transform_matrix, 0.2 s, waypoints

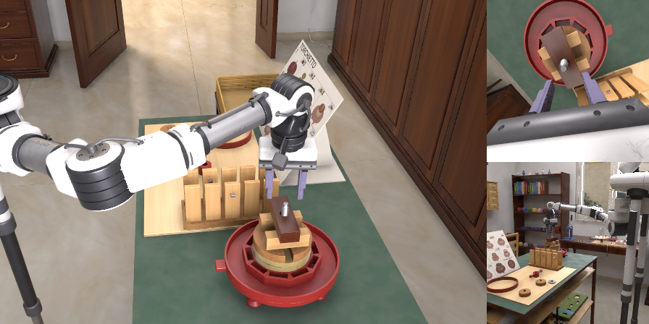R 819 -68 217, 1 1 -100, -100 8 -1, 52. Base. Camera 679 -900 858, 5 83 -56, 100 -5 2
matrix: -0.082 -0.997 0.011 0.819 -0.997 0.082 0.014 -0.068 -0.015 -0.010 -1.000 0.217; gripper: 0.052
base: 0.000 0.000 0.000

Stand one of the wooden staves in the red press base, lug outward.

matrix: -0.366 -0.930 0.015 0.820 -0.930 0.366 0.011 -0.032 -0.015 -0.010 -1.000 0.217; gripper: 0.029
